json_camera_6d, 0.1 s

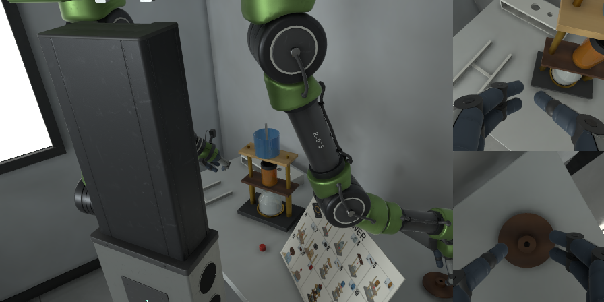R 626 344 1129, 24 86 45, 4 46 -89, 50, tips 0 -34 146, 12 33 147, -12 33 146. L -24 56 1389, 35 44 82, 87 16 -46, 12, tips 0 15 145, 12 -14 146, -12 -14 147. Base. Camera 1690, -10 -87 -48
{"right": {"position": [0.626, 0.344, 1.129], "rotation": [0.971, -0.226, -0.077, 0.036, 0.455, -0.890], "gripper": 0.050, "thumb": [0.000, -0.034, 0.146], "index": [0.012, 0.033, 0.147], "middle": [-0.012, 0.033, 0.146]}, "left": {"position": [-0.024, 0.056, 1.389], "rotation": [0.335, -0.883, 0.330, 0.873, 0.160, -0.460], "gripper": 0.012, "thumb": [0.000, 0.015, 0.145], "index": [0.012, -0.014, 0.146], "middle": [-0.012, -0.014, 0.147]}, "base": [0.000, 0.000, 0.000]}

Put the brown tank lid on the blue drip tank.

{"right": {"position": [0.621, 0.353, 1.138], "rotation": [0.971, -0.225, -0.076, 0.036, 0.455, -0.890], "gripper": 0.045, "thumb": [0.000, -0.030, 0.146], "index": [0.012, 0.029, 0.147], "middle": [-0.012, 0.029, 0.146]}, "left": {"position": [-0.025, 0.056, 1.389], "rotation": [0.335, -0.883, 0.330, 0.873, 0.159, -0.460], "gripper": 0.013, "thumb": [0.000, 0.016, 0.145], "index": [0.012, -0.015, 0.147], "middle": [-0.012, -0.015, 0.147]}, "base": [0.000, 0.000, 0.000]}
